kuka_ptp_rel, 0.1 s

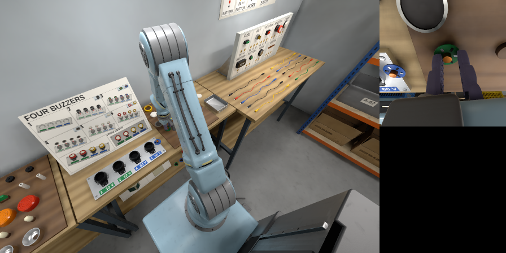R joints 12 35 -3 121 -3 28 -35, 476 -103 833, -1 0 -100, 17 -98 0, 19. Torso joints 484. Base. Camera -1 135 1467, 49 -41 -77, -65 -76 0

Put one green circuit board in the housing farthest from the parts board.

PTP_REL {A1 0.18, A2 -0.03, A3 0.06, A4 0.08, A5 0.00, A6 -0.06, A7 -0.11}
GRIP(0.0)
